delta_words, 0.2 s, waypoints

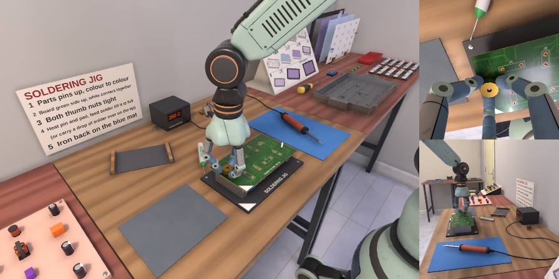R 36 385 453, 1 100 1, 100 -1 0, 21, tips 0 -18 147, 16 10 146, -17 10 146. Base. Camera 1269, -1 56 83, 100 2 0

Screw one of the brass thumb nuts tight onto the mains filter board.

R left 1 cw 2 close 15t500504499i497497498m504495498 B500500500
